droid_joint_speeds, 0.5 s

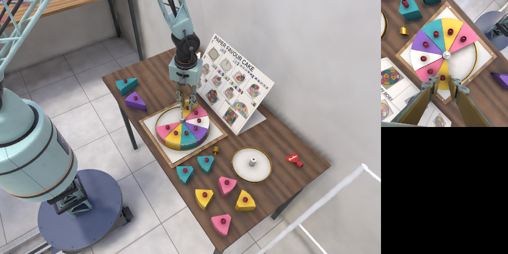R joints 12 45 118 0 17 131, 688 -138 102, 0 0 -100, -61 79 0, 29. Torso joints 201. Base. Camera 265 -797 971, 33 49 -80, 83 -56 0

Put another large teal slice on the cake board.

[-0.22, -0.10, 0.22, 0.02, -0.12, -0.91, 0.78, 0.000, 0.000, 0.000, 0.000]
